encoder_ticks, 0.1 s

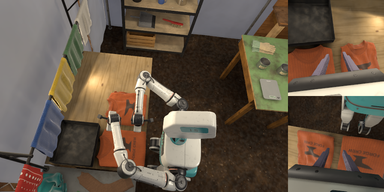R joints 107 28 -89 122 108 -101 91, 320 -119 949, 1 -19 -98, -5 98 -19, 56. L joints 110 -1 -103 72 -78 70 76, 533 -101 950, 27 -17 -95, 5 -98 19, 57. Torso joints 288. Base. Camera 296 331 2304, 1 -46 -89, -99 -12 6
3267,2372,1040,3437,3280,900,3083,56,3305,2039,876,2870,1160,2842,2917,57,288,0,0,2048

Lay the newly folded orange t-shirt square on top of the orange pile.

3256,2391,1031,3457,3265,907,3082,56,3292,2016,871,2847,1154,2835,2918,54,288,0,0,2048
